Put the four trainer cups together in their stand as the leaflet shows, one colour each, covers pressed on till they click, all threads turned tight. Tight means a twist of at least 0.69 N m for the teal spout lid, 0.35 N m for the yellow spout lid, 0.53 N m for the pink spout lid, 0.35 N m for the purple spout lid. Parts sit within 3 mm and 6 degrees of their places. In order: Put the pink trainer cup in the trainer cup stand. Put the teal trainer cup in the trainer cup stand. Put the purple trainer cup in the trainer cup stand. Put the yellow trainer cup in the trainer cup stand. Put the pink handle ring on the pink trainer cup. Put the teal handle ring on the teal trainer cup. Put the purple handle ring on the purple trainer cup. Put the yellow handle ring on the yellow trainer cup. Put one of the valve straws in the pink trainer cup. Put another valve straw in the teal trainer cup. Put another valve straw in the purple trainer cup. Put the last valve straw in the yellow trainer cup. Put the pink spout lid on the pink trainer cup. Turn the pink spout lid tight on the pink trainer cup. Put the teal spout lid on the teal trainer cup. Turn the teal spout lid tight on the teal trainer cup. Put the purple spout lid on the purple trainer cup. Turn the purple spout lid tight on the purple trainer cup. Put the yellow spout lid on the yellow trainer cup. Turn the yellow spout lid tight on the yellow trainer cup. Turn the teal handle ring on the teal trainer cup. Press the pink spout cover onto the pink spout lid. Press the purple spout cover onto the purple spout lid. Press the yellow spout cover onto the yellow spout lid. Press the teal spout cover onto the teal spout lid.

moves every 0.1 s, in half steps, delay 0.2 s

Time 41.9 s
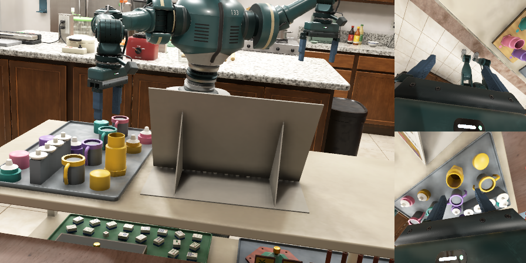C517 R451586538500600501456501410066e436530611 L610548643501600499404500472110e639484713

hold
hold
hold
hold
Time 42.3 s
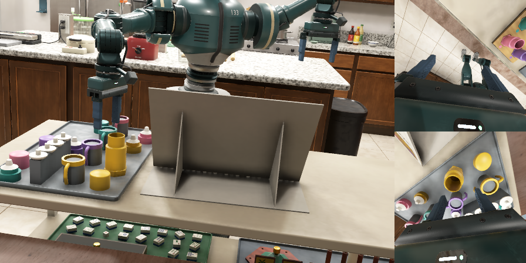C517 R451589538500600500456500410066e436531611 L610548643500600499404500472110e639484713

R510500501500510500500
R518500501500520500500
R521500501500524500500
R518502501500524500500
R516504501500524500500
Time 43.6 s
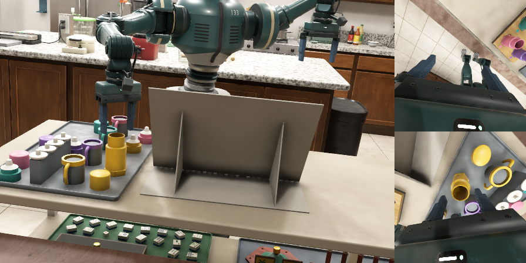C517 R458594538500600500418500442066e438534611 L610548644500600499404500472110e639484713

R500530500
R500516500
hold
hold
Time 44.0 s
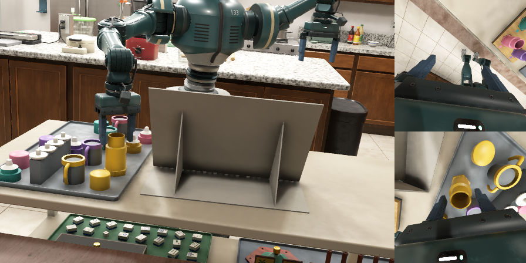C517 R458601538500600500417500444066e440537611 L610548643500600499404500472110e639484713

R500500500500500500460
R500500500500500500460
R500500500500500500460
R500500500500500500460
R500500500500500500460
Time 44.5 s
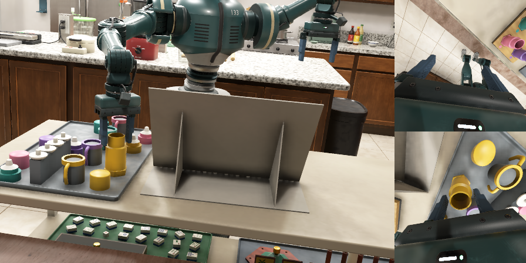C517 R458601538500600500417500444051e440537611 L610548643500600499404500472110e639484713

R500500500500500500490
R500500500500500500490
R500500500500500500490
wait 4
R500474500
R500446500
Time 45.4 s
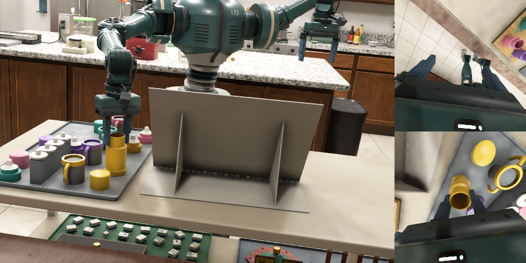C517 R458601538500600500417500444043e440537611 L610548643500600499404500472110e639484713

R500420500
R500404500
R500396500
R504398504
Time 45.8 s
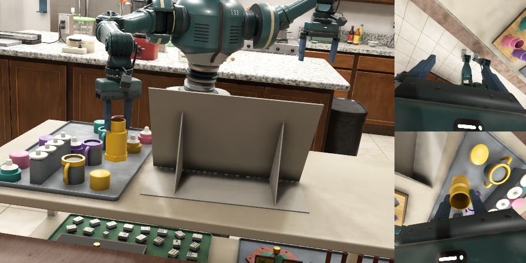C517 R458585538500600500417500444043e438530611 L610548643500600499404500471110e639484713

R519412515500498500500
R539432529500494500500
R559462545501490501500
R575488557501488501500
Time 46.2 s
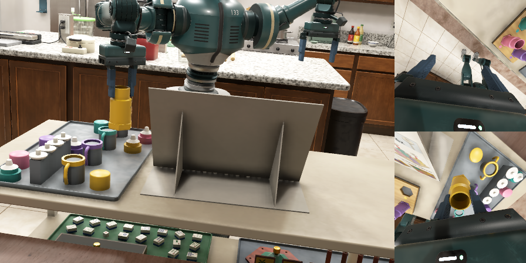C517 R462565541500600500418500442043e436522612 L610548643500600499404500471110e639484713

R582504561501486499500
R584510563501486499500e494500503
R584512563501486499500
R585510561501484499500
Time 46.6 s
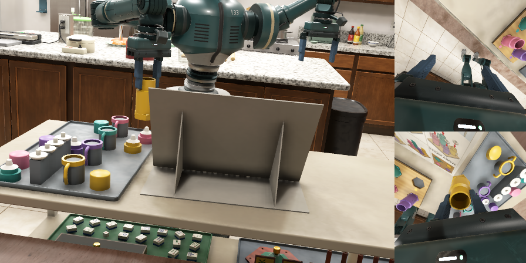C517 R479565555500600500424500435043e433522613 L610548643500600499404500471110e639484713

R585510561501484499500
R584512563500486500500
R584510563500486500500
R582512561501486499500
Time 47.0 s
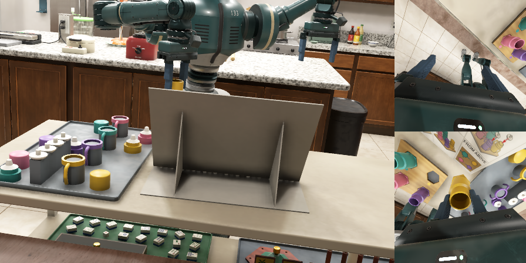C517 R498567569500600500433500426043e437523611 L610548643500600499404500472110e639484713

R581522560501488499500
R575534557500492500500
R555558541500496500500
R535578525
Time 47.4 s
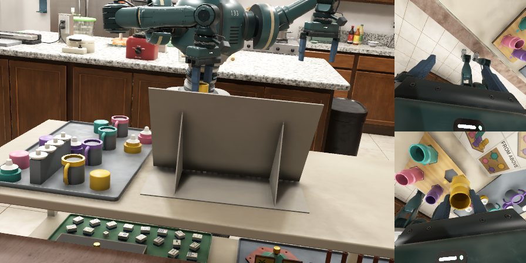C517 R516572582500600500439500421043e446525608 L610548643501600499404500472110e639484713

R516578512
R503566503
R500544500
R499524499
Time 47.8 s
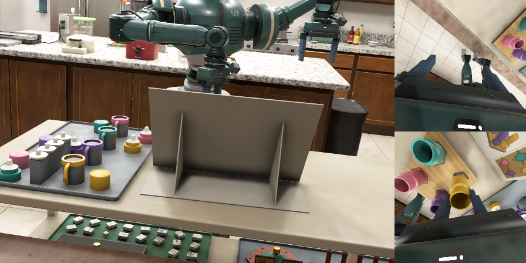C517 R521588586500600500440500420043e449533608 L610548643501600499404500472110e639484713

R499508499500498500500
hold
hold
R500500500
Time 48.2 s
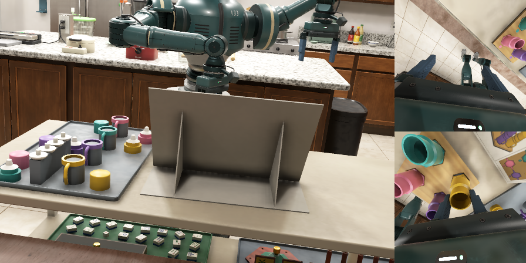C517 R520591585500600500440500420043e448534608 L610548643500600499404500472110e639484713

R499504501
R499508501
R499510501
R500510500
R500510500
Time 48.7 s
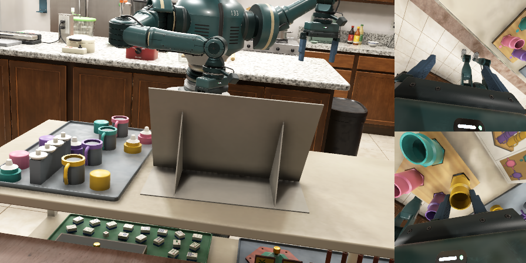C517 R520593586500600500440500420043e448535608 L610548643500600499404500471110e639484713

R500510500
R500510500
R500510500
R500510500
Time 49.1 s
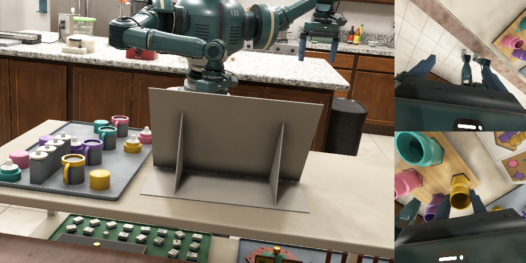C517 R520595586500600500440500420043e448536608 L610548643500600499404500471110e639484713

R500510500
R500510500
R500512500
R500510500
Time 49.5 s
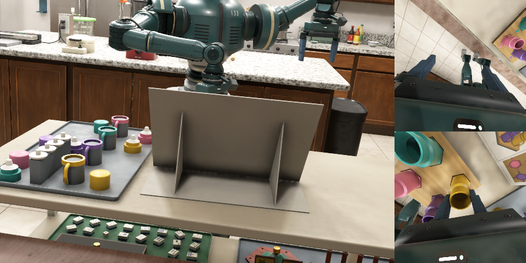C517 R520597586500600500440500420043e448537608 L610548643500600499404500471110e639484713

R500510500500500500515
hold
hold
hold
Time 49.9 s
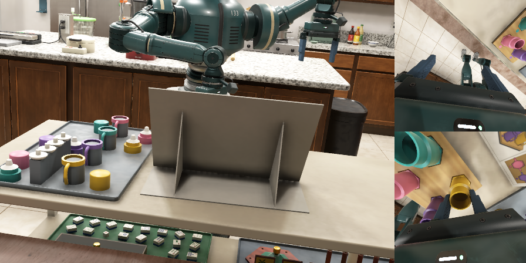C517 R520599585500600500440500420052e449538608 L610548643500600499404500472110e639484713

hold
hold
R500474500
R497446503
R486432509
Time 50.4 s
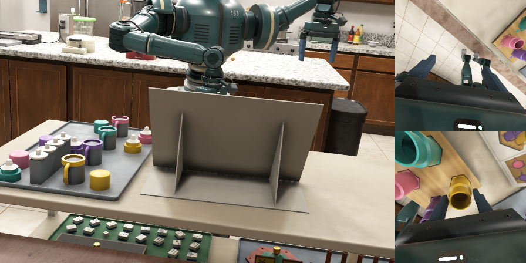C517 R520597585500600500440500420058e448537608 L610548643500600499404500472110e639484713

R471434514500504500503
R445456523500514500500
R426482535500524500500
R422502536501532501500
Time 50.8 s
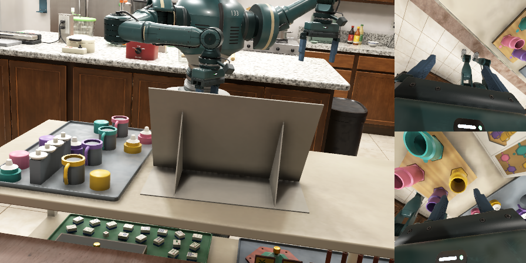C517 R513584589501600500436500423061e441531610 L611548643500600499404500472110e639484713

R429510534501534501503
R433514533500534500500
R432512532500536500503
R432512532501536501500
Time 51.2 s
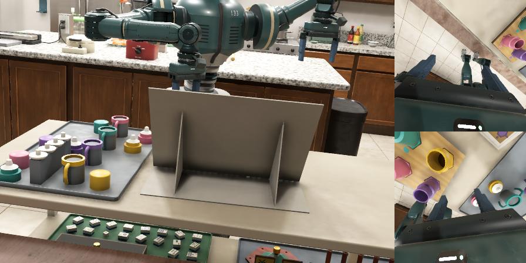C517 R497585596500600499419500441064e424532617 L611548643500600499404500471110e639484713

R432512532501534501500
R432512532500534500500
R432512532500536500504
R432512532501534501500
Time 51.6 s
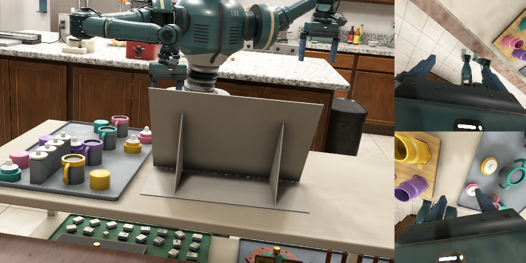C517 R482588603500600499406500465067e410532629 L610548643500600499404500471110e639484713

R432512532503534500500
R433512533501536499500
R430512533500534500505
R423514537500530500500
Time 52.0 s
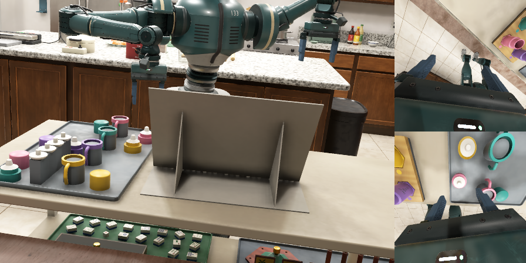C517 R466591610501600500400501492071e398531644 L610548643500600499404500471110e639484713

R419516539500526500500
R432516532501516501500
R451514523
R476514511
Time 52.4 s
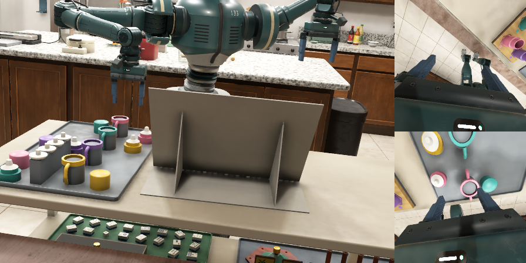C517 R450594618500600500401500511076e390527663 L610548644500600499404500472110e639484713

R494514503
R500508500
hold
hold
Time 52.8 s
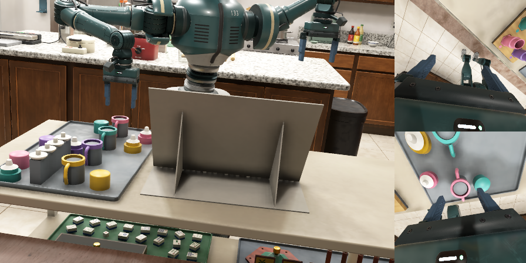C517 R447597620500600500401500511076e389526666 L610548643500600499404500471110e639484713

R499520501
R500542503500502500500
R501552501
R501552501
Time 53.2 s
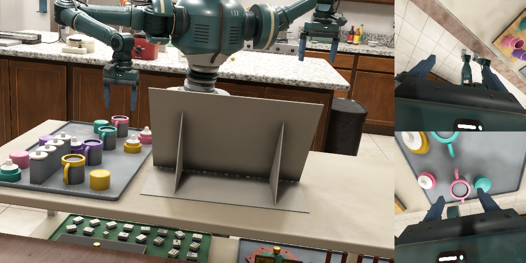C517 R447601620500600500401500512076e390527665 L610548644500600499404500472110e639484713

R501540501
R501526501
R500512500500502500500
hold
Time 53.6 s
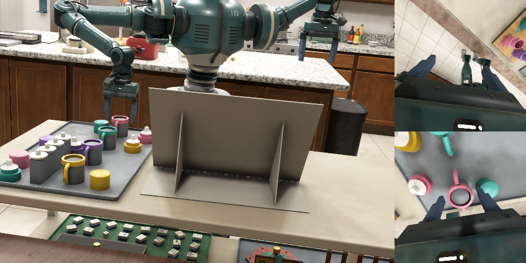C517 R447610620500600500401500512076e390528662 L610548643500600499404500472110e639484713

hold
R500500500499500499460
R500500500499500499460
R499500501500500500460
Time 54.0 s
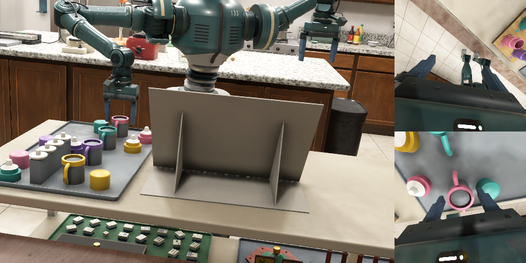C517 R447611620500600500401500513076e390528662 L610548643500600499404500471110e639484713

R500500500500500500460
R500500500500500500460
R500500500500500500490
R500500500500500500490
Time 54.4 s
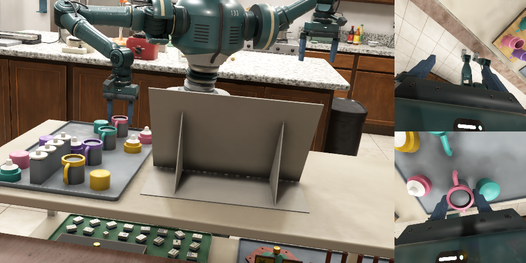C517 R447611620500600500401500513057e390528662 L610548643500600499404500471110e639484713

R500500500500500500490
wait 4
R500476500
R500448500
R501424501e492496523
R506410500e495500520
R523410497500496500500
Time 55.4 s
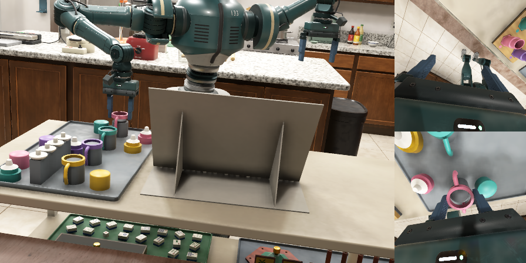C517 R447603620500600500401500513057e389527666 L610548643500600499404500471110e639484713

R544422495500490500500
R566446491501480499500
R582468489501472499500
R582482489501468499500
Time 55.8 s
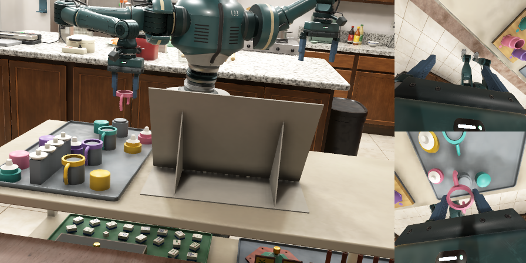C517 R454585619501600499400501507057e391528659 L610548644501600499404500471110e639484713

R575488491501466496500
R569490491500464494500
R568492493501466496500e542500435
R568492493501466496500e545496438
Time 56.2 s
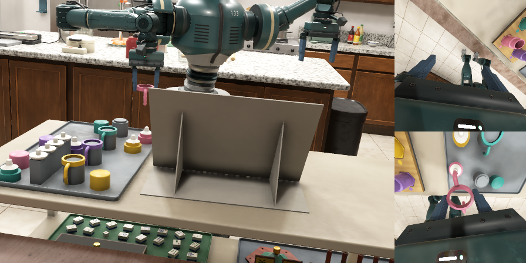C517 R471581617503600501402503482057e400530641 L610548643501600499404500472110e639484713

R568492493501464496500
R566490491501466496500
R566490491501466496500
R568492493501466496500
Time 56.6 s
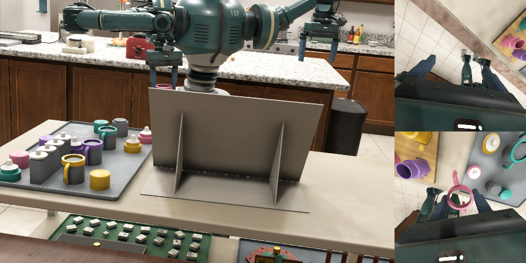C517 R486579616505600503410506456057e411529628 L610548644501600499404500471110e639484713

R568492493501466499500
R568490493501466499500
R566490494503464497500
R565492493503466497500
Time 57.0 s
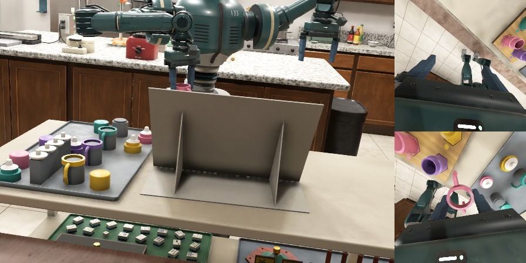C517 R501577614506600506425508434057e425530617 L610548643501600499404500471110e639484713

R565492493503466497500e564490470
R566492494503466497500e566490474
R568490493503466497500
R566490491503466497500
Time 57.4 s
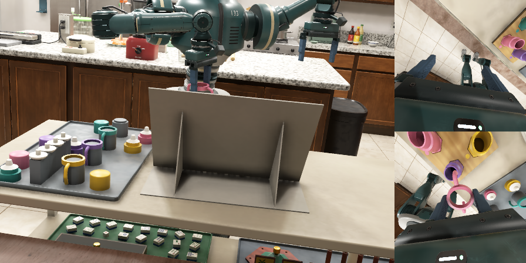C517 R516575612505599510446511417057e440529610 L610548644501600499404500471110e639485713

R566490491503466497500
R573490492503466497500
R580492491501468499500
R587502489501474499500
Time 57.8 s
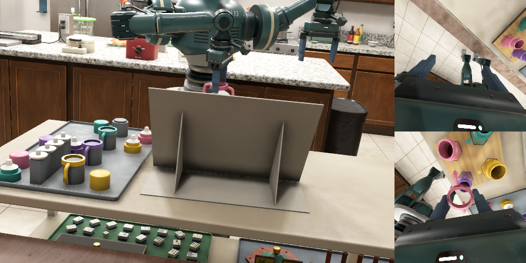C517 R531573611504599514470514406057e457528606 L610548643501600499404500472110e639484713

R586518491501482499500
R562546493
R535570495499498499500
R514574497
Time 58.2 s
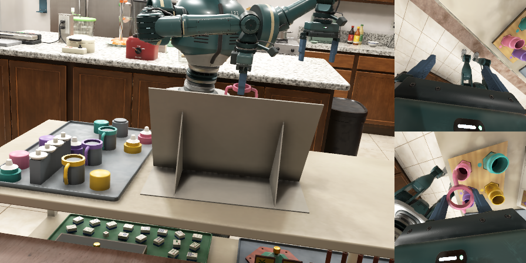C517 R550575609502599516487516402057e475530606 L611548644501600499404500471110e639484713

R504564498
R500542500
R499522501
R499508499
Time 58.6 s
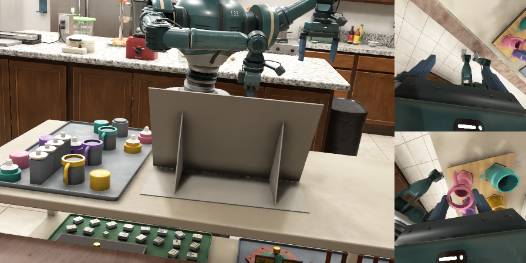C517 R553589608502599516487516402057e476537607 L610548643501600499404500472110e639484713

hold
hold
hold
R500502500500502500500
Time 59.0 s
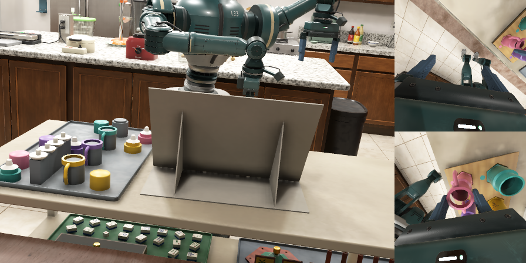C517 R553591608502599515487516402057e476537607 L610548643500600499404500471110e639484713

R500506500501504501500
R501510499
R501510499
R501510501
R500508503
